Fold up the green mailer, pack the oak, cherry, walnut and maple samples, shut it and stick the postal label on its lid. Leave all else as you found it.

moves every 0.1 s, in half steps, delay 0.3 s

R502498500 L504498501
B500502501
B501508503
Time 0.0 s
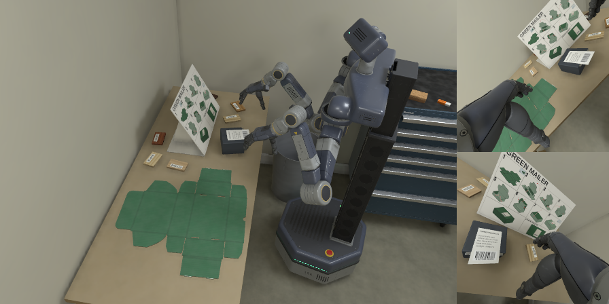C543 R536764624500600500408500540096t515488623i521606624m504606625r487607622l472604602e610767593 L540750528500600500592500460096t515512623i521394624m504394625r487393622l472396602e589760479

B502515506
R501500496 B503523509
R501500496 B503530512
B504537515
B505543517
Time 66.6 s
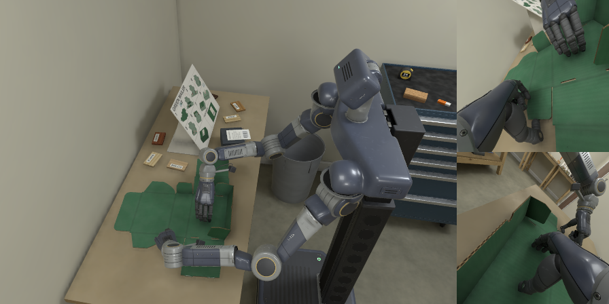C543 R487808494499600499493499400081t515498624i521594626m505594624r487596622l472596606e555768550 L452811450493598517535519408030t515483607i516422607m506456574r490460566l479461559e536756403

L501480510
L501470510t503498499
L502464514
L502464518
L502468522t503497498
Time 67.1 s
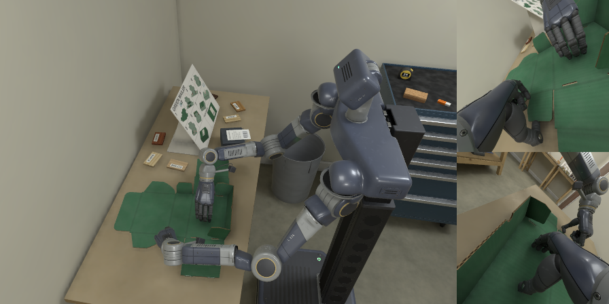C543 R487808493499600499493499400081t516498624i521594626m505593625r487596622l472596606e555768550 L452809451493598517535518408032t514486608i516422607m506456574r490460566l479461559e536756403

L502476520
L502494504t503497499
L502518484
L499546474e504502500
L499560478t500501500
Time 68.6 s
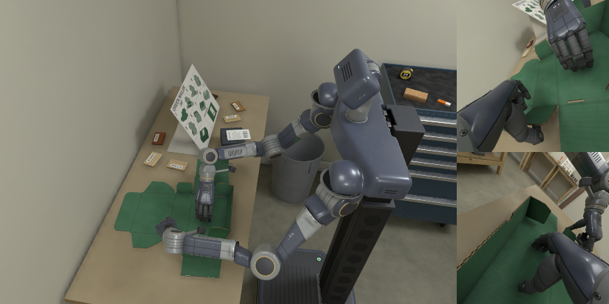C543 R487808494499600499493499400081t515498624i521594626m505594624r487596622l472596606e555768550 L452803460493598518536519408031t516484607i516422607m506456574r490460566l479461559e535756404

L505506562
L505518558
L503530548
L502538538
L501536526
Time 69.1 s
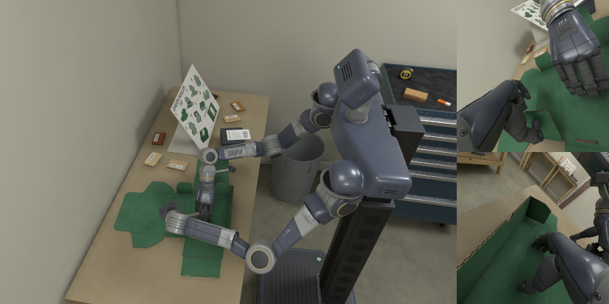C543 R487808494499600499493499400081t515498624i521594626m505594624r487596622l472596606e555768550 L454800476493598517535519408030t516483607i516422607m506456574r490460566l479461559e532755408

L500530516t500501500
L501518508
L500510504
hold
hold
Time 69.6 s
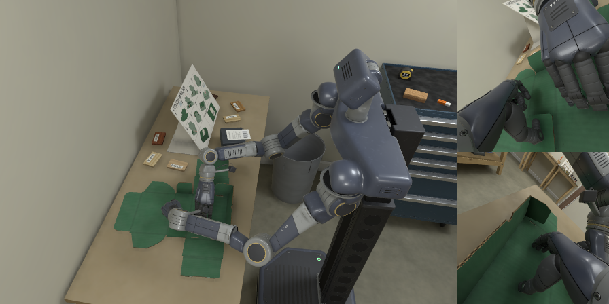C543 R487808494499600499493499400081t515498624i521594626m505594624r487596622l472596606e555768550 L454808483493598517535519408029t516483607i516422607m506456574r490460566l479461559e531757414

hold
hold
hold
Lt501501500
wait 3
L502500500
L505470491
L506436479e502490464
L507422471e503486459
L510424465e506488461
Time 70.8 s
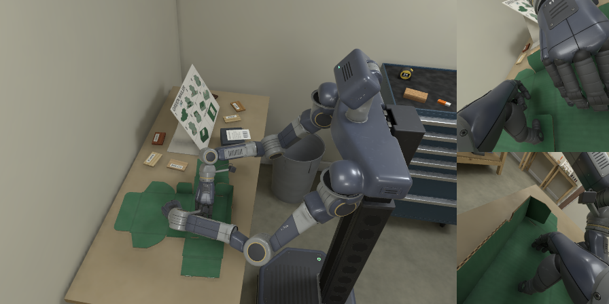C543 R487808494499600499493499400081t515498624i521594626m505594624r487596622l472596606e555768550 L454809484493598517535519408030t516484607i516422607m506456574r490460566l479461559e531757415

L520440447t499500500e517496456
L528460428500500500500e530504448
L535480416
L538494411
L538502409
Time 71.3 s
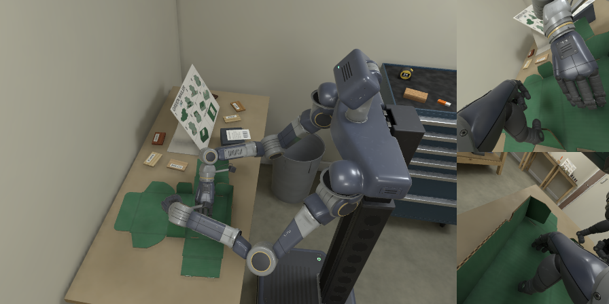C543 R487808494499600499493499400081t515498624i521594626m505594624r487596622l472596606e555768550 L457791475493598517535519408031t516484607i516422607m506456574r490460566l479461559e534755404

L538504409
L540506407e550512466
L538510409e551510468
L534526414
L531542418
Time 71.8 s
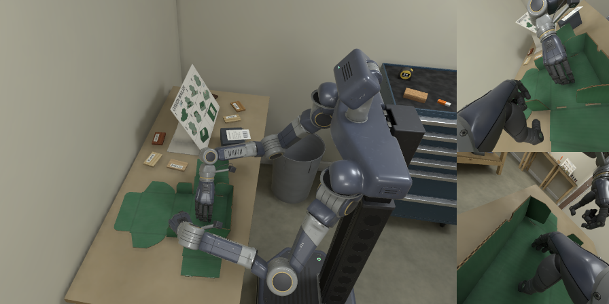C543 R487808494499600499493499400081t515498624i521594626m505594624r487596622l472596606e555768550 L467788450492598518536519409030t516484607i516422607m506456574r490460566l479461559e548760392

L526554425
L521558437
L512540464
L503514488
L500500500
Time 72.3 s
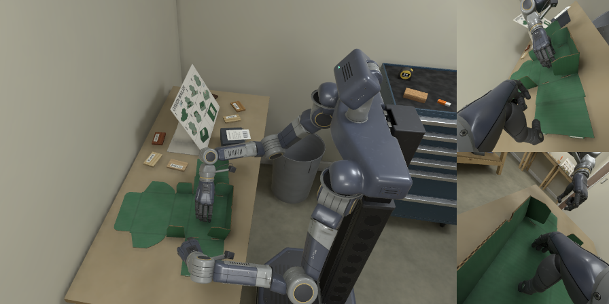C543 R487808494499600499493499400081t515498624i521594626m505594624r487596622l472596606e555768550 L476796427492598518536520409030t516484607i516422607m506456574r490460566l479461559e561764388

hold
L500504502
L500522504
L501538510
L501546512
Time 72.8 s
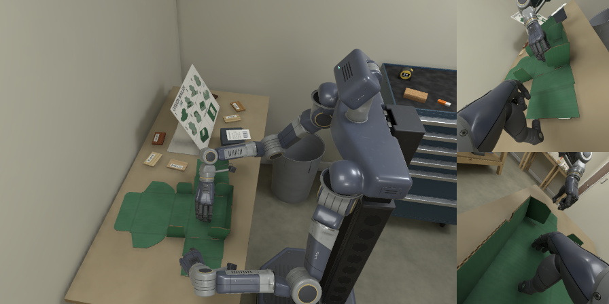C543 R487808494499600499493499400081t515498624i521594626m505594624r487596622l472596606e555768550 L478801422493598518536519409030t516484607i516422607m506456574r490460566l479461559e563766388

L503544510e505506507
L501528510
L501508510
L502504514
L500504514t501500500
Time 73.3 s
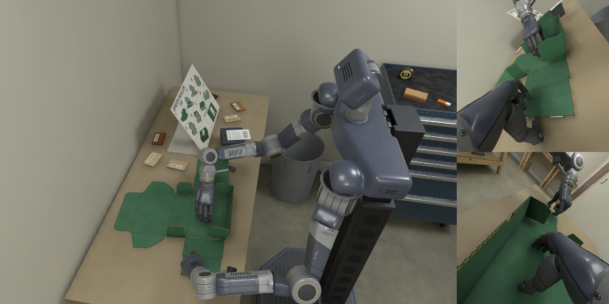C543 R487808494499600499493499400081t515498624i521594626m505594624r487596622l472596606e555768550 L478811424493598518535519408030t516484607i516422607m506456574r490460566l479461559e564767390

L501498510
L501492506
L501482506
L501472508
L502464514t502498499
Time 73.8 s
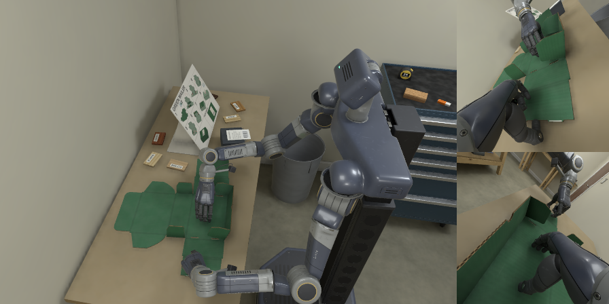C543 R487808493499600499493499400081t515498624i521594626m505594624r487596622l472596606e555767550 L478811426493598517536519408031t515485607i516422607m506456574r490460566l479461559e564768391

L502458518
L503458526
L503462530
L504468536t503498499
L503474530t503498499
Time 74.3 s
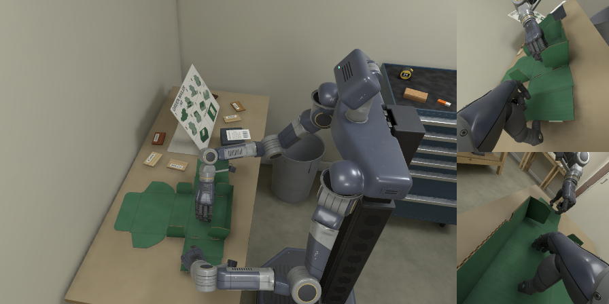C543 R487808493499600499493499400081t515498624i521594626m505593625r487596622l472596606e555767550 L478804427492598517536519408031t515485607i516422607m506456574r490460566l479461559e564767390

L500490498
L498510464e503492488
L499540452e507496491
L497562456e506504501
L497564476t499501500e503508508
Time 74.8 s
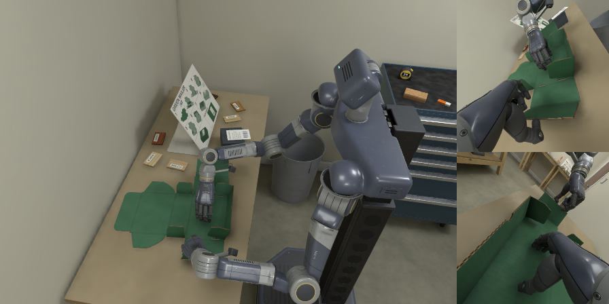C543 R487808493499600499493499400081t515498624i521594626m505593624r487596622l472596606e555767550 L479797431493598517535519408029t516483607i516422607m506456574r490460566l479461559e562766389

L500552498
L501530526t498502500
L503506544
L503488544t499501500
L502476534
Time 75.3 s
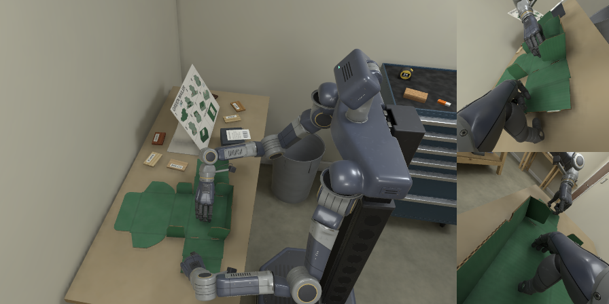C543 R487808494499600499493499400081t515498624i521594626m505594624r487596622l472596606e555768550 L478810423493598518536519409029t517483606i516422607m506456574r490460566l479461559e564767390

L501460530
L501446530
L502436536e489490491
L503432546t501500500e485488490
L504432554e481488494
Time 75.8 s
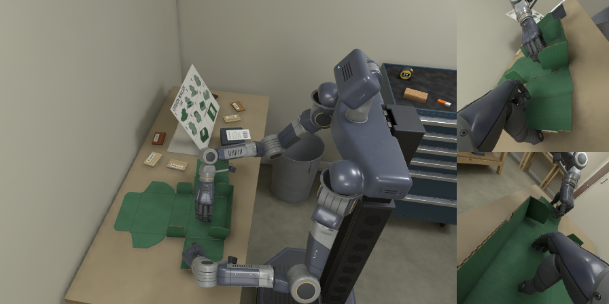C543 R487808493499600499493499400081t515498624i521594626m505594624r487596622l472596606e555768550 L479806433493598518536519409030t515484607i516422607m506456574r490460566l479461559e564769392

L505434560e476488499
L504440568e470488501
L504448570e468488504
L504458566
L503462558
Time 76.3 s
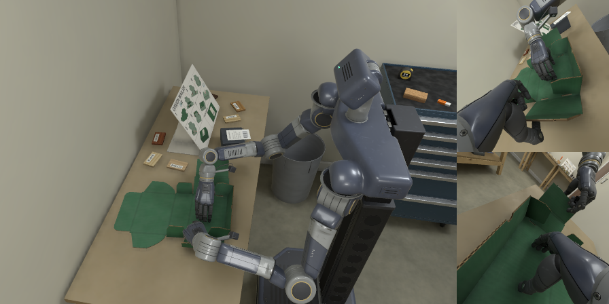C543 R487808493499600499493499400081t515498624i521594626m505594624r487596622l472596606e555767550 L480788445493598518535519408030t516484607i516422607m506456574r490460566l479461559e559766390

L502442536
L501426512t501499499
L500448502t501499499
L500482500
Lt499500500
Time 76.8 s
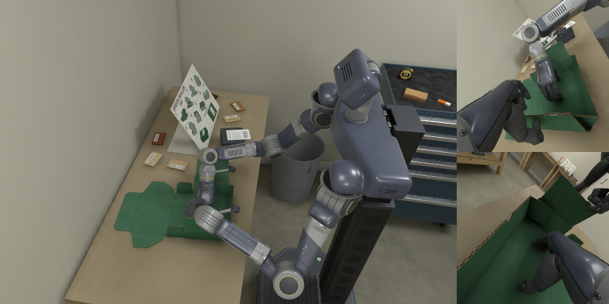C543 R487808494499600499493499400081t515498624i521594626m505594624r487596622l472596606e555768550 L481775461493598517535519408031t516484607i516422607m506456574r490460566l479461559e550762392

hold
hold
Lt501502504i500497506m500500504r500500501
Lt503509512i500488514m499495522r500502512l501501504
Lt500518516i502479516m498472544r498488541l501499526
Lt497524512i504477510m499449545r495457554l497476546
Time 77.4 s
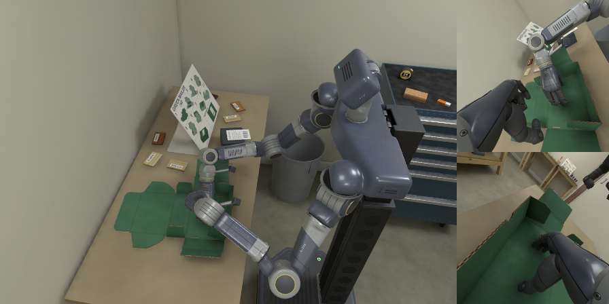C543 R487808494499600499493499400081t515498624i521594626m505594624r487596622l472596606e555768550 L481768461493598518536519408030t516484607i516422607m506456574r490460566l479461559e547759391

Lt499519505i504488504m500448528r497434541l492442540
Lt500511500i503497500m499464508r499451517l491440519
Lt500504499i502499500m500481500r502471500l496462499
Lr501489498l500485495
L498500500t499492501i500506501m500505500r500500499l501510503
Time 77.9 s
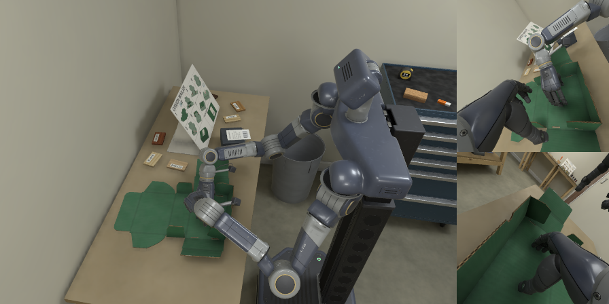C543 R487808494499600499493499400081t515498624i521594626m505594624r487596622l472596606e555768550 L481768461493598518536519409090t515508624i519395624m504412625r486423622l476440606e547759391

L482506502496510500500t499483501i500515501m500512500r500510499l501512504
L466514506490520503500t500484501m500512500l501505502
L458516507487524506500t500487500i500510500m500512500r500511500l501505501
L458516507487526506500t500487500i500511500m500512500r500512500l500512500
L458516505488526503500t500486500i500512500m500512500r500512500l500515501e453460513
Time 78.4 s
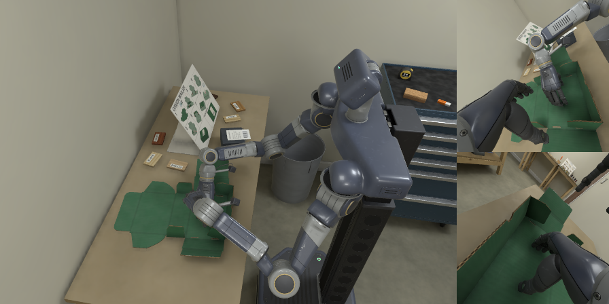C543 R487808494499600499493499400081t515498624i521594626m504594624r487596622l472596606e555768550 L479768461493598517533518407087t515504624i521403626m504401625r487400622l472410608e546758391

L458516505488524503500t500488500i500510500m500512500r500512500l500512500
L460520507487526506500t500490500i500512500m500512500r500512500l500505500
L464524506487526506500t500499500i500502500m500501500r500508500l500499500
L470528505491520505500t501486497i500509498m500503499r500507500l500501500
L478530502494512503500t500498500i500504500m500505500r500504500
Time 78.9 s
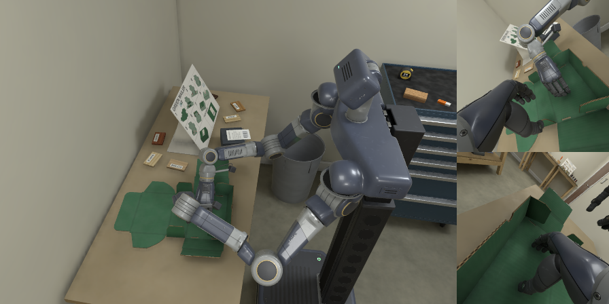C543 R487808494499600499493499400081t515498624i521594626m505594624r487596622l472596606e555768550 L468773462492599507509507401048t515482624i521421626m504419625r488418622l473425609e533748395

L486532502t501488498i500509499m500506499r500503500
L492534501t499504501i500500501m500502500
L496536500t500495499i500503499m500502499
L500536500t499506501i500497500m500501500
L500536500i500498500
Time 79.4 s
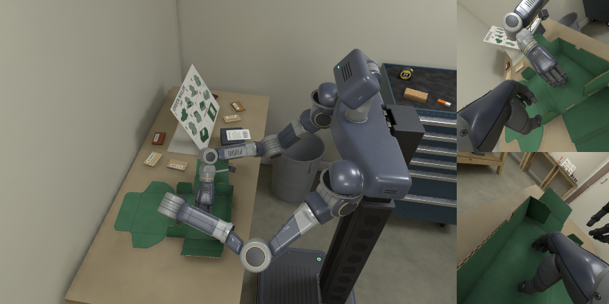C543 R487808494499600499493499400081t515498624i521594626m505594624r487596622l472596606e555768550 L461780463490599501493500400029t516473623i521430625m504428625r488429622l472427609e526743401

L500534502m500500501
L500520502
L500506500
hold
hold
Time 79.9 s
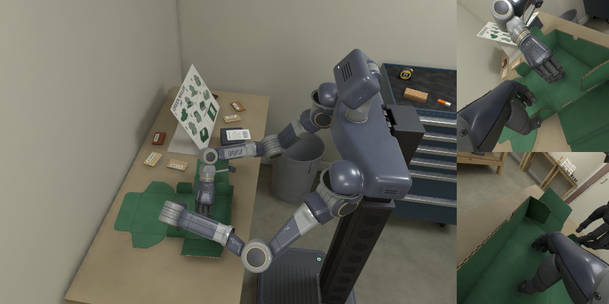C543 R487808494499600499493499400081t515498624i521594626m505594624r487596622l472596606e555768550 L460790463490599501494500400031t515475624i521430625m504430625r488429622l472427609e528747403

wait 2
L500510500t500496500i500504500m500505500r500505500l500505500
L500518500e502500498
L500518500t500496500i500504500m500505500r500505500l500505500
L500512498t500496500i500504500m500505500r500505500l500505500
Li500504500m500505500r500505500l500505500
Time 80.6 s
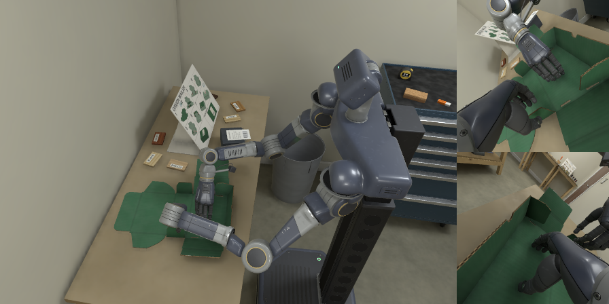C543 R487808494499600499493499400081t515498624i521594626m505594624r487596622l472596606e555768550 L460793463490599501494500400028t515474624i521432625m504432626r488432622l472430609e528748404

Lt500497500i500504500m500505499r500505500l500505500
Lt500497500i500504500m500506499r500505500l500505500
Lt500496500i500504500m500505500r500505500l500505500
Lt500496500i500504500m500504500r500505500l500505500
Lt500496500i500504500m500504500r500505500l500505500
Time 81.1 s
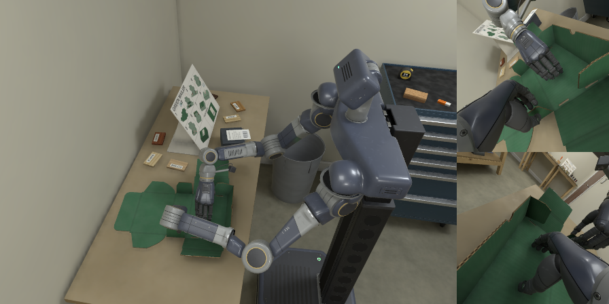C543 R487808494499600499493499400081t515498624i521594626m505594624r487596622l472596606e555768550 L460795463490599501494500400016t515469624i521438625m504440625r488439622l472437609e528748403

Lt500496500i500504500m500505500r500505500l500506500
Lt500496500i500505500r500504500
Lt500496500i500505500m500504500r500503500
Lt500501500i500505500m499500500
Lt501494498i500502499m500501499r500502499l501503500
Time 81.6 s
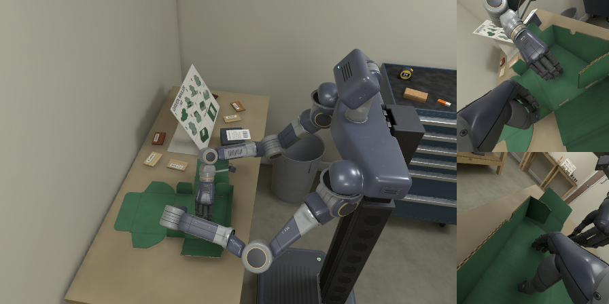C543 R487808494499600499493499400081t515498624i521594626m505594624r487596622l472596606e555768550 L460795463490599501494500400004t515464624i521444625m504447625r488447622l472445609e528748403

Lt501487495i500504497m500503498r500503499
Lt502481493i500506496m500505497
Lt502483494
Li499506498r501504498
Lm501505498
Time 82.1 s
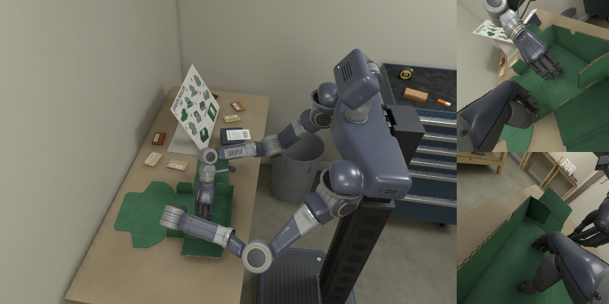C543 R487808494499600499493499400081t515498624i521594626m505594624r487596622l472596606e555768550 L460795463490599501494500400000t515463624i521448625m504448625r487448622l472449609e528748403

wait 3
L508498501
L516496502
L522496501
L528498501
L532500500
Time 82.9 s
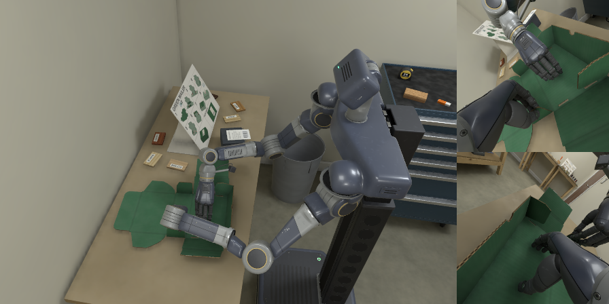C543 R487808494499600499493499400081t515498624i521594626m505594624r487596622l472596606e555768550 L461794463489599501493500400000t515462624i520448625m504448625r487449622l473450609e529748403

L534502502
L534506502
L534510502
L534512502t506483494i500504498m500503498r500502499l500502499
L534516502
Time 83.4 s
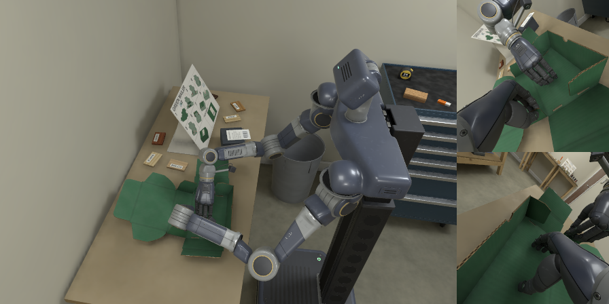C543 R487808493499600499494499400081t515498624i521594626m505594624r487596622l472596606e555768550 L467794463488599501494500400000t512462624i520449624m504449625r487449621l473449610e533752400

L530520501t508483494
L526522501
L524524501
L524526501
L520526502500500498500
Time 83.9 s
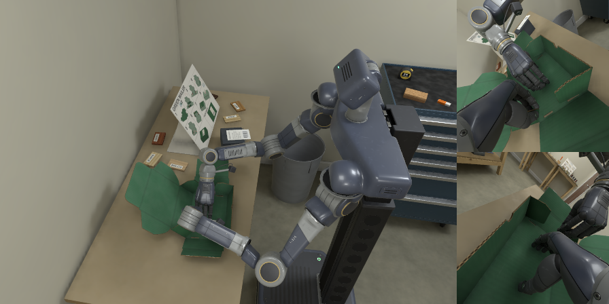C543 R487808493499600499493499400081t515498624i521594626m505594624r487596622l472596606e555768550 L475797463488599501493500400000t512462624i521448624m504449624r487449621l473450609e539757397

L518526502i500507497l499500500e514508496
L514526500
L514526500
L512524501
L508522499
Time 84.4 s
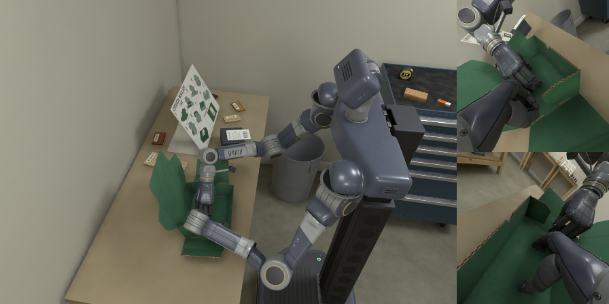C543 R487808494499600499493499400081t515498624i521594626m505594624r487596622l472596606e555768550 L479802463488599501493500400000t515460624i521447625m504448624r487450621l472451609e543760397

L504522500
L502522500
L502522500t503486495i499509497m501504499l501500500
L500520500
Lt501486495i499507498
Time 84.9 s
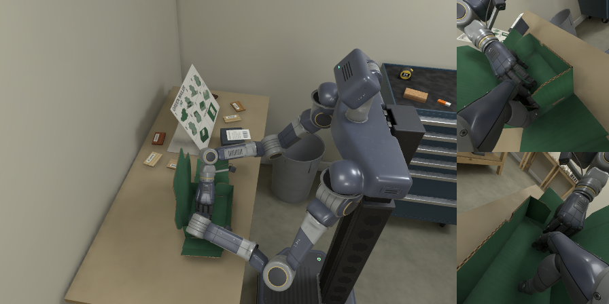C543 R487808494499600499493499400081t515498624i521594626m505594624r487596622l472596606e555768550 L481806463489599501494500400000t517460624i522446625m504448624r487450621l472450609e546762397

L500516498
hold
hold
R502484504t500500501i500501500m500502501r500501500l500501500
R502444504t500496500i500506500m500506501r500505500l500504498
R501410506t500490499i500507500m500510500r500508500l500507496 Lt500485494i499507497
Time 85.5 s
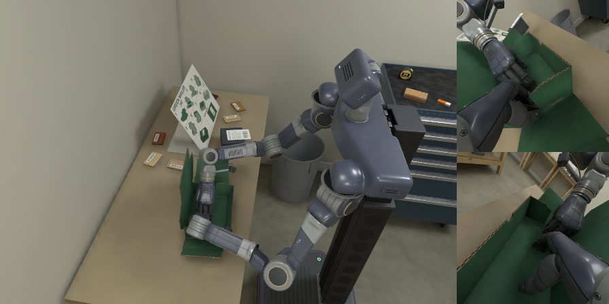C543 R487808494499600499493499400081t515498624i521594626m504594624r487596622l472596606e555767550 L481807464489599502494501400000t517461624i521447625m505449625r487451621l473450609e546762398

R505406511500502500500t500490499i500507500m500510500r500508500l500507496
R509426523498516500500i500506499r500507499l500506497
R510446537496532502500
R514464549496544502500r500502500
R516476555496550504500
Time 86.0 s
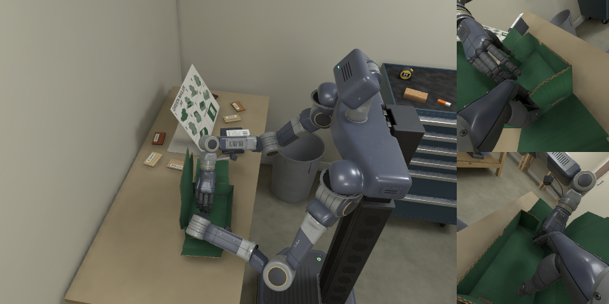C543 R488790496499600500491500400096t515490623i521603625m504605625r487604622l473600605e552765551 L481807464489599502493501400000t516461624i521447625m505449625r487451621l473450609e546762398

R519482560494552505500
R519484562494552505500
R517486562494552505500
R517488562494552505500
R519488562496552504500
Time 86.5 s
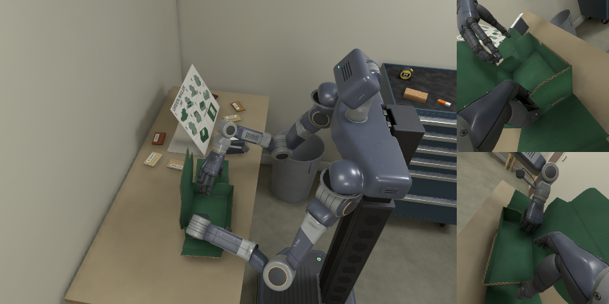C543 R492782510494600496449494414096t515488623i521606624m504606625r487607622l472604602e565772554 L481807464489599502493501400000t516461624i521447625m505449625r487451621l473450609e546762398

R519486562496552504500
R519486562496552504500
R517488562496552504500
R515490563494552505500
R515496565494548503500
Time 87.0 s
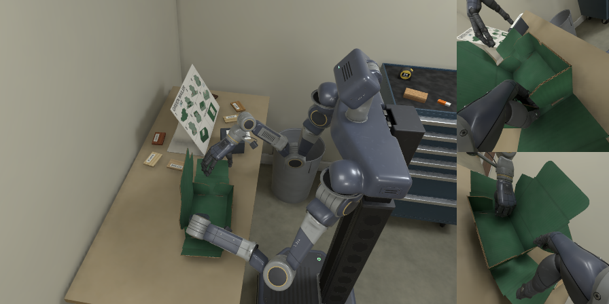C543 R497778527487599496415487450096t515488623i521606624m504606625r487607622l472604602e581779549 L481807464489599502493501400000t516461624i521447625m505449625r487451621l473450609e546762398

R513506577498526502500
R508518590500502502500
R505530598500488500500
R504540592500484500500
R503558558500488500500
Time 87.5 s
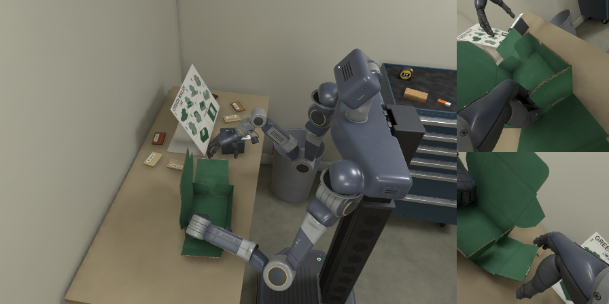C543 R501777544483598497403482484096t515488623i521606624m504606625r487607622l472604602e591782543 L481807464489599502493501400000t516461624i521447625m505449625r487451621l473450609e546762398

R500570516
R499548478
R499512454502504500500
R498484444502510500500
R499468440500514500500
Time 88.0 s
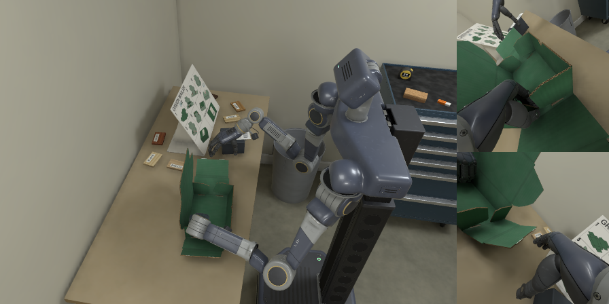C543 R501791562483598495405482476096t515488623i521606624m504606625r487607622l472604602e592782543 L481808464489599501494501400000t516461624i521447625m505449625r487451621l473450609e546762398

R500462430500516502500
R501464419500518502500 Lt502485494m500504498
R503472419498516504500i501500500
R506482425499516508500
R506492431499516510500
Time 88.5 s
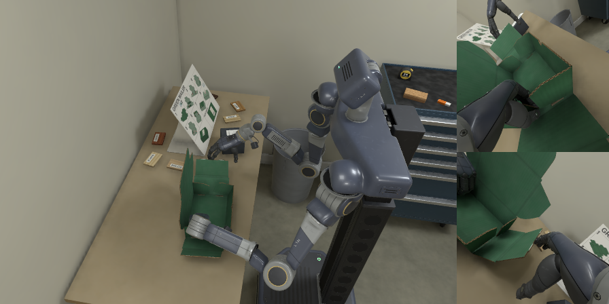C543 R501785545482598498403482486096t515488623i521606624m504606625r487607622l472604602e597782537 L481807464489599501494501400000t516461624i521447625m505449625r487451621l473450609e546762398

R506500433499514512500
R507508437499512510500
R505512441501512508500
R502518449
R499524460500502502500
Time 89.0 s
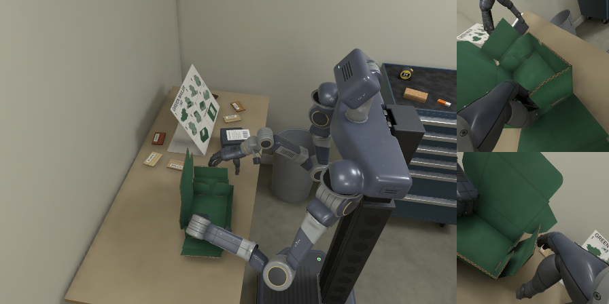C543 R502782526473596500404473501096t515488623i521606624m504606625r487607622l472604602e604782533 L481807464489599502493501400000t517461624i521447625m504449625r487451621l473450609e546762398

R499530472i501498501e515498490
R500530480e515498488
R499520490i501497501e507498493
Ri501496501
Ri501495501
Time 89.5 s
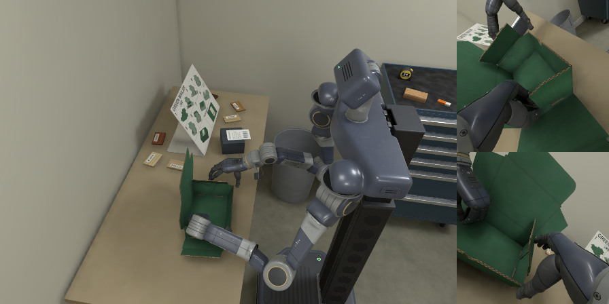C543 R502787515470595502405470506096t515488623i521608623m504606625r487607622l472604602e610781531 L481807464489599502494501400000t517461624i521447625m504449625r487451621l473450609e546762398

hold
R500506500i501494502
Ri501491503
Ri501489504
Ri501488504
